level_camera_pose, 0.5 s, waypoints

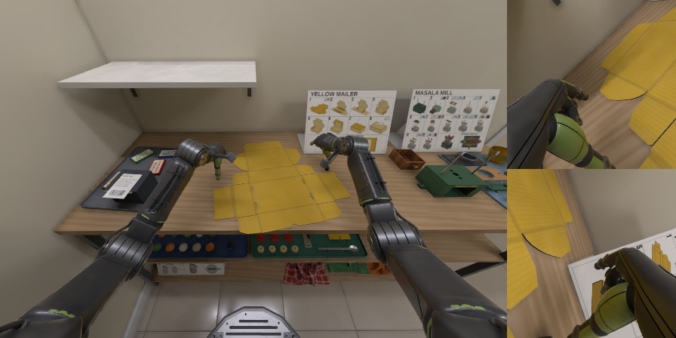R 307 476 621, 24 86 44, -56 -25 79, 72, tips 15 -12 123, 15 105 124, 6 44 74, -10 40 66, -22 39 60. L -128 457 510, 5 98 21, -15 21 -97, 72, tips 15 12 123, 15 -105 124, 6 -43 75, -10 -40 66, -21 -39 59. Base. Head 0 43. Camera 542, 0 68 73, 100 0 0
R577619405524586544444475579072t500500500i500500500m500500500r500500500l500500500 L468614377505598521485521403072t500500500i500500500m500500500r500500500l500500500 B500500500 E500500

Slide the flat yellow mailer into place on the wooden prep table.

R569615397489598518450479584072i500500501 Li500500501m500499500l500500501
